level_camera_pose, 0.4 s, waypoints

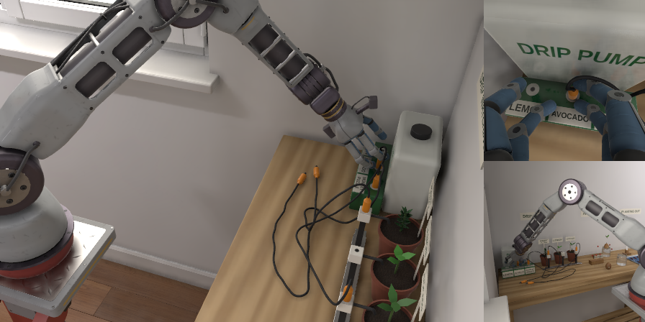R 317 723 910, 70 71 -11, -16 0 -99, 60, tips 18 -58 147, 18 18 147, -18 21 147, -18 -20 147. Base. Camera 809, 0 63 77, 100 0 0
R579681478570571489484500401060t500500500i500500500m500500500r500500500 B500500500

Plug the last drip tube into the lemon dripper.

R574680475570571489484500401039t500522500m500497500r500502500
